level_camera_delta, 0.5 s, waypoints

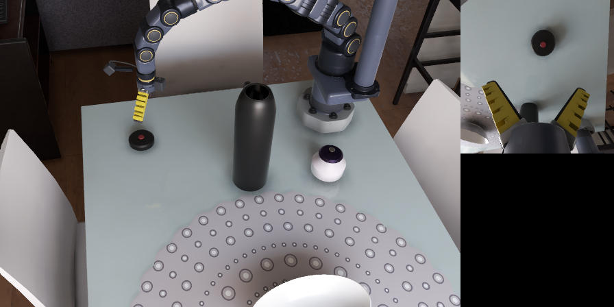R -179 913 1014, -1 100 0, 31 1 95, 88. Camera 1075, 2 73 68, 100 -3 0

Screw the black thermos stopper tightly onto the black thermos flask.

R465617523501507497499
